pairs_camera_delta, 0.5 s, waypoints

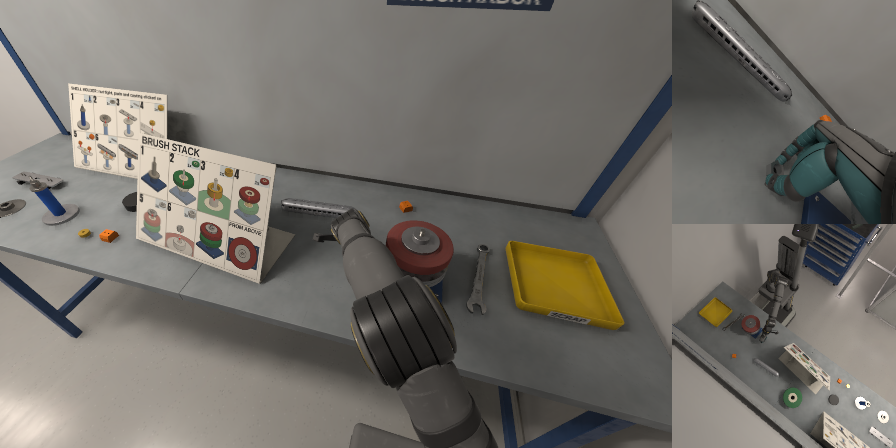R 54 75 801, 0 73 68, 35 -64 69, 7, tips 13 25 104, 13 51 105, 6 38 53. Base. Head 16 43. Camera 625, 0 -73 -68

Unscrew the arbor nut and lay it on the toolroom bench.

position x=+0 y=+11 z=+10 rotation rx=+0.1 ry=+0.0 rz=+0.0 grip=-7 thumb thumb_x=+1 thumb_y=+10 thumb_z=-3 index index_x=+2 index_y=-11 index_z=-4 middle middle_x=+0 middle_y=+0 middle_z=+0 | base forward=+0 left=+0 turn_left=+0.0 | head pan=-0.2 tilt=+0.0
